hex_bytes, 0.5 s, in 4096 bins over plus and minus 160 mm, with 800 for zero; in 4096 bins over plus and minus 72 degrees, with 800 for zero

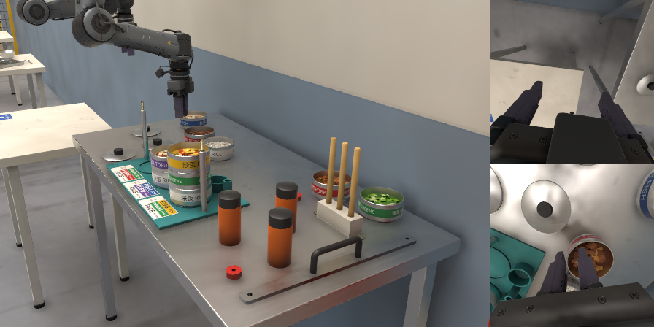R -221 465 1603, 0 100 -1, 35 1 93, 22. L -501 324 2063, 0 100 0, 46 0 -89, 94. Base. Camera 583, 0 38 93, 100 0 0

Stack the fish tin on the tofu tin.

9E2D928F180080276FC45800800800800800800000800800800
